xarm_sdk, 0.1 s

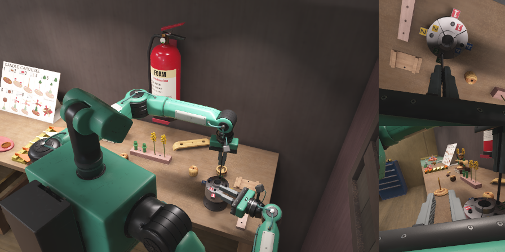R 438 -229 188, -2 100 0, 100 2 1, 24. L 568 -161 208, 0 0 -100, -38 93 0, 4. Base. Camera -334 -578 1085, 68 44 -58, 56 -83 3
right.set_servo_cartesian([437.5, -229.4, 187.8, 84.7, -89.7, -173.8])
right.set_gripper_position(185)
left.set_servo_cartesian([567.9, -161.3, 207.7, -179.9, 0.0, -158.0])
left.set_gripper_position(32)
base.move(0.0, 0.0, 0.0)

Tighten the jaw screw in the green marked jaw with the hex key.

right.set_servo_cartesian([437.8, -229.4, 187.7, 83.8, -89.7, -172.9])
left.set_servo_cartesian([567.2, -160.1, 208.2, -179.7, 0.1, -132.5])
left.set_gripper_position(0)
